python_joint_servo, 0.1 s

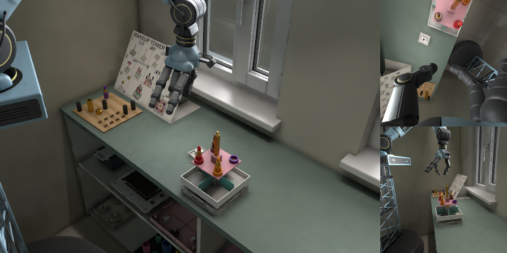R joints -38 45 -52 120 50 47 96, 589 -35 338, -9 1 -100, -80 -59 7, 28, tips 0 -27 176, 30 125 157, 0 24 178, -30 124 157. Torso joints 710. Base. Camera 165 -1034 1009, 33 73 -59, 91 -41 0
arm.servo_j([-0.657, 0.790, -0.916, 2.099, 0.879, 0.818, 1.673])
arm.gripper.move(0.028)
arm.move_thumb(0.000, -0.027, 0.176)
arm.move_index(0.030, 0.125, 0.157)
arm.move_middle(0.000, 0.024, 0.178)
arm.move_ring(-0.030, 0.124, 0.157)
torso.move(0.710)
base.move(0.000, 0.000, 0.000)

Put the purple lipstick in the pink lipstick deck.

arm.servo_j([-0.743, 0.784, -0.882, 2.127, 0.907, 0.802, 1.687])
arm.move_ring(-0.030, 0.125, 0.157)
